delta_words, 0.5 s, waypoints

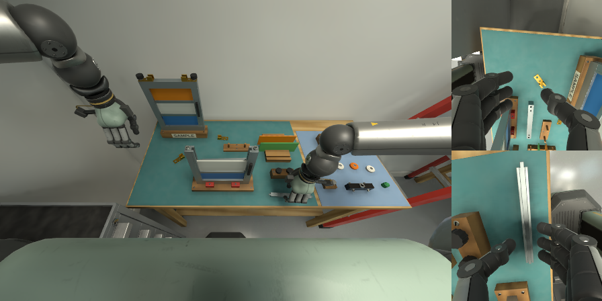R 262 592 213, -1 100 0, -5 0 -100, 30, tips 0 -25 145, 23 23 146, 0 22 146, -23 23 146. L -325 403 338, 1 100 0, 1 0 100, 40, tips 0 29 145, 23 -28 147, 0 -28 146, -23 -27 146. Base. Head 0 55. Camera 647, 0 82 57, 100 0 0

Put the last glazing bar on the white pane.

R left 3 down 40 open 1t500499500i500500500m500500500r500500500 L right 0 tipaway 0 open 1t500500500i500500500m500500500r500501500 B500500500
